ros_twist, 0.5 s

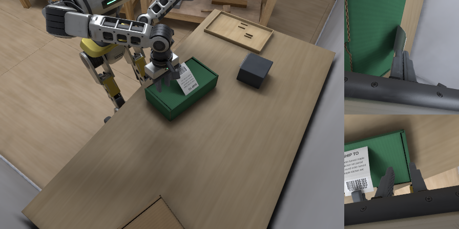R 538 -116 1062, 0 0 -100, -1 -100 0, 30. L 491 3 1045, 89 0 -46, 46 0 89, 0. Base. Camera 947 -458 1696, -39 37 -84, 69 72 0

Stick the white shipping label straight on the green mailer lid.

right_twist: {linear: {x: 0.002, y: 0.050, z: -0.015}, angular: {x: 0.01, y: -0.01, z: 0.00}}
right_gripper: {position: 0.030}
left_twist: {linear: {x: -0.009, y: 0.002, z: -0.029}, angular: {x: 0.00, y: 0.00, z: 0.00}}
left_gripper: {position: 0.000}
cmd_vel: {linear: {x: 0.000, y: 0.000}, angular: {z: 0.000}}
